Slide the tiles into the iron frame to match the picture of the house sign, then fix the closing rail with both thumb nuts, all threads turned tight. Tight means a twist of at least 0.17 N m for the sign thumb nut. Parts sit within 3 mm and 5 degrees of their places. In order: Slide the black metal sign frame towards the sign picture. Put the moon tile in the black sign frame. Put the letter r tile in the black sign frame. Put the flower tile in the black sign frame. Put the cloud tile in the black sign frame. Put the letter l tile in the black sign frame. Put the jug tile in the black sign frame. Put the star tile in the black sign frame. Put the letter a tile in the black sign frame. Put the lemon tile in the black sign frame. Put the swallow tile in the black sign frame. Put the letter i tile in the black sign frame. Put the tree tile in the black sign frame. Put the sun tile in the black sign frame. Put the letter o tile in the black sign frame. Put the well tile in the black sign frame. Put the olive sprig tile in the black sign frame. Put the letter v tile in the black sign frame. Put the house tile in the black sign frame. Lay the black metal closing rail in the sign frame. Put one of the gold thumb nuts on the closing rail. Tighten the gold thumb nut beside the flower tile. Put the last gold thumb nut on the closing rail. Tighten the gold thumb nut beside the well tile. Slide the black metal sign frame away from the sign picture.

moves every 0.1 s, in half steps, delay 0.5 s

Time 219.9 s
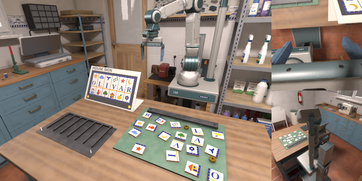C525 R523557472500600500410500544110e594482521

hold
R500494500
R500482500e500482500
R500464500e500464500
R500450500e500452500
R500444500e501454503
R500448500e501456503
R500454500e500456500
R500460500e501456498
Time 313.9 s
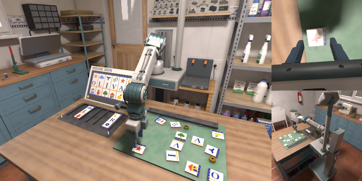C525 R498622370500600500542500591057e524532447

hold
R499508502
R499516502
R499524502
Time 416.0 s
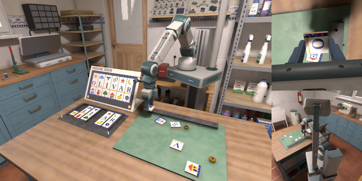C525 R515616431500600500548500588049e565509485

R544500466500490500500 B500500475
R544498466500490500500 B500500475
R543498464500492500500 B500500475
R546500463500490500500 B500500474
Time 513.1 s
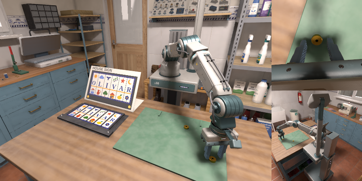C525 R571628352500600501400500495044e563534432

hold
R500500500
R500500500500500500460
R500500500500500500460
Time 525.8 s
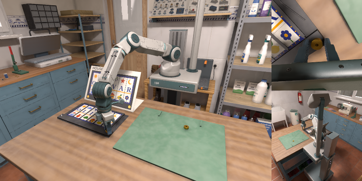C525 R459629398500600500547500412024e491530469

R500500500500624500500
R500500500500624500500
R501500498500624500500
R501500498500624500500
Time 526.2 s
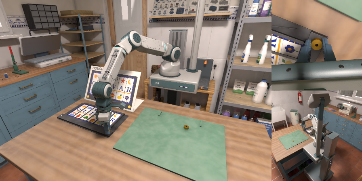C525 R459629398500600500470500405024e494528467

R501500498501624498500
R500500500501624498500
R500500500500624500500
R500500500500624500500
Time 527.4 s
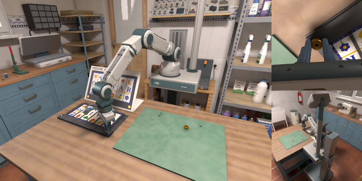C525 R459629398500600500476500597024e509524454

R500500500500624500500
R500500500500624500500
R500500500500624500500
R500500500500620500500
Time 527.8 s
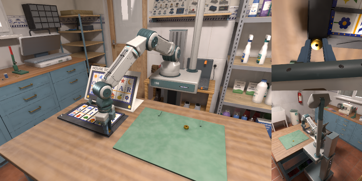C525 R459629398500600500549500587024e515525449

R500500500500600500500
R500500500500574500500
R500500500500540500500
hold
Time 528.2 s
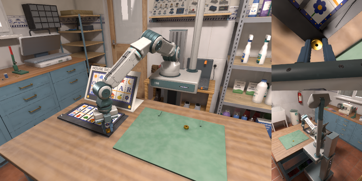C525 R459629398500600500598500520024e520527445

hold
hold
R500500500500476500510
R500500500500448500500
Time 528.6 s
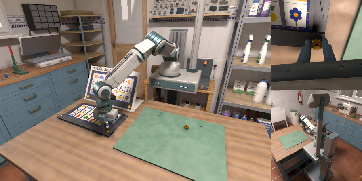C525 R459629398500600500594500466024e522529443

R500500500500416500500
R500500500500392500500
R500498500500378500500
R499500502500376500500
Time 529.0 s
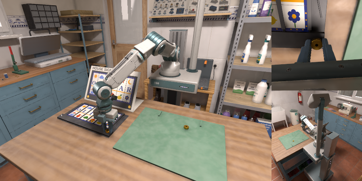C525 R459629398500600500595500470032e522529443

R500500500500376500500
R500500500500376500500
R500498500500376500500
R499500502500376500500
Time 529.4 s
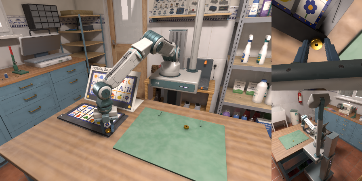C525 R459629398500600500593500538034e519527446

R500500500500376500500
R500500500500378500500
R500498500500378500500
R500500500500376500500
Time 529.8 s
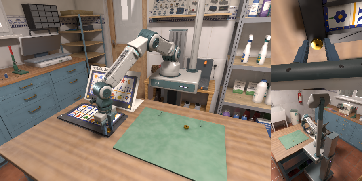C525 R459629398500600500532500595034e514525450

R500500500500376500500
R500500500500376500500
R500500500500376500500
R500500500500376500500
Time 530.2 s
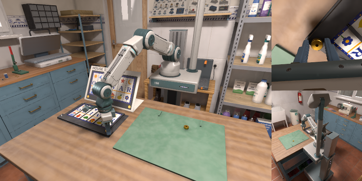C525 R459629398500600500449500586034e508524454

R502500501500376500500
R502500501500376500500e471508527
R499500502500376500500
R497500501499378502500
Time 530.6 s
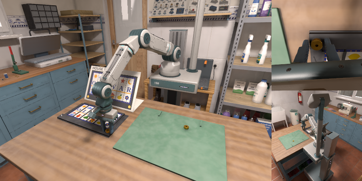C525 R459629398500600500401500517034e503524459

R500500500499378502500
R503500499500376500500
R500500500500376500500
R499500502500380500500
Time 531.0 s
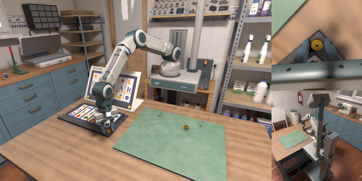C525 R459629398500600500423500436034e497526464

R500500500500400500500
R500500500500426500500
R500500500498460499500
hold
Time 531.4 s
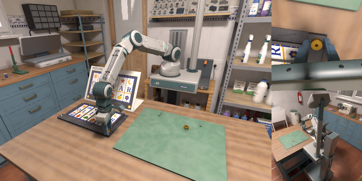C525 R459629398500600500498500400034e493528467

R500500500500498500500
hold
hold
R499498502500524500467
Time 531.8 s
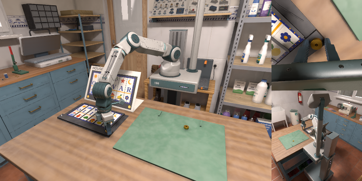C525 R459629398500600500551500414034e491530470

R499498502500552500500
R500500500500586500500
R500500500500608500500
R500500500500620500500
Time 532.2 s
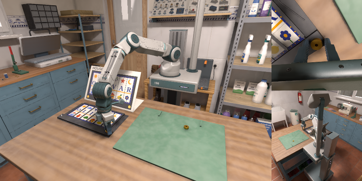C525 R459629398500600500550500414034e490530470

R500500500500624500500
R501500498500624500500
R501500498500624500500
R501500498500624500500
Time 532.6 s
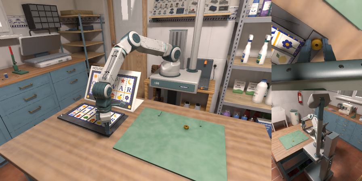C525 R459629398500600500501500400024e493528467

R501500498501624498500
R501500498501624498500
R501500498500624500500e520496482
R500500500500624500500
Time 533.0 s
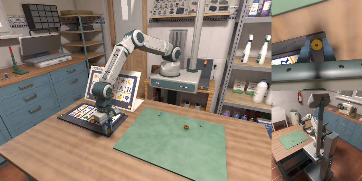C525 R459629399500600500418500442024e498526463

R498500499500624500500
R498500499500624500500
R499500497500624500500
R499500497500624500500
